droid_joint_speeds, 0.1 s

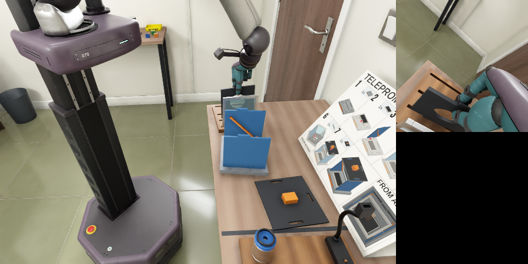R joints -42 66 -4 82 -127 -49 43, 367 387 145, 4 -4 -100, -71 70 -5, 0, tips 15 36 124, 23 51 126, 8 52 124, -10 41 59, -20 38 54. Torso joints 879. Base. Camera 767 -311 592, -51 59 -63, 78 63 -4

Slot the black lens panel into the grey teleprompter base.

[0.01, -0.52, -0.01, 0.31, -0.04, -0.05, 0.34, 1.00, 0.000, 0.000, 0.000, 0.000, 0.000, 0.000, 0.000, 0.000, 0.000, 0.000, 0.000, 0.000, 0.000, 0.000, 0.000, 0.001, 0.000, 0.000, 0.00]
